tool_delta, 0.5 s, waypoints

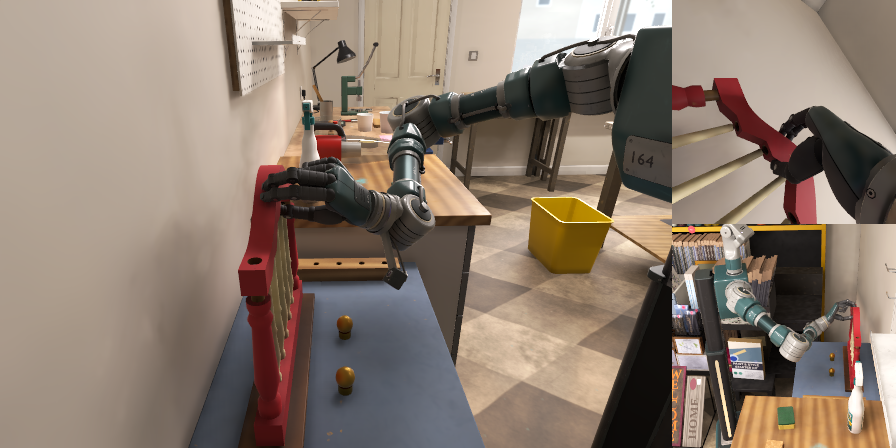R -87 193 512, -100 1 1, -1 -78 -63, 33, tips 15 21 124, 24 70 125, 7 69 125, -10 43 56, -22 42 51. Base. Camera 1295, -1 41 91, 100 1 0

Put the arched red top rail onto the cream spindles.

R509490499500500500485t502529491i498485496m499487495r500500500l501499501 B500500500
